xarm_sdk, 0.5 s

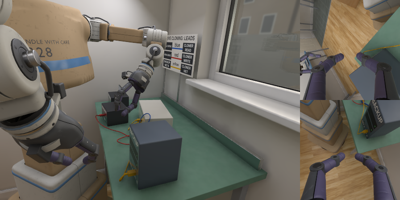R 405 -242 217, -16 51 -85, 90 43 9, 21, tips 0 -19 146, 0 19 147. L 356 5 225, -21 -65 -73, 8 73 -68, 27, tips 0 23 146, 0 -21 146. Base. Camera 640 -446 446, -35 88 -33, 92 39 4
right.set_servo_cartesian([405.1, -242.4, 216.9, 174.2, -31.6, 118.5])
right.set_gripper_position(142)
right.move_thumb(0.0, -19.1, 145.8)
right.move_index(0.0, 18.6, 146.5)
left.set_servo_cartesian([356.2, 5.2, 225.3, -136.8, -5.8, 168.2])
left.set_gripper_position(184)
left.move_thumb(0.0, 22.5, 146.3)
left.move_index(0.0, -21.4, 146.2)
base.move(0.0, 0.0, 0.0)

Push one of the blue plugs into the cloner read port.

right.set_servo_cartesian([405.8, -242.2, 216.5, 174.3, -31.6, 118.5])
right.set_gripper_position(143)
right.move_thumb(0.0, -18.7, 146.0)
right.move_index(0.0, 18.4, 146.6)
left.set_servo_cartesian([357.0, 5.4, 224.9, -136.8, -5.9, 168.2])
left.set_gripper_position(182)
left.move_thumb(0.0, 21.8, 145.5)
left.move_index(0.0, -20.7, 146.2)
base.move(9.9, -13.8, 10.0)
